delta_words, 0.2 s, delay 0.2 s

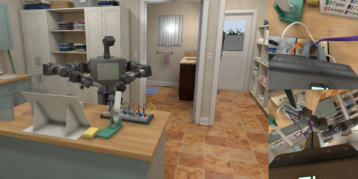R -270 398 1646, 93 37 6, 4 -24 97, 3. L -182 568 1569, -33 71 -62, -89 0 46, 22. Base. Camera 631, 0 25 97, 100 0 0

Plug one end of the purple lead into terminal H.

R right 0 open 1 L right 1 up 14 away 3 tipaway 0 B500500500
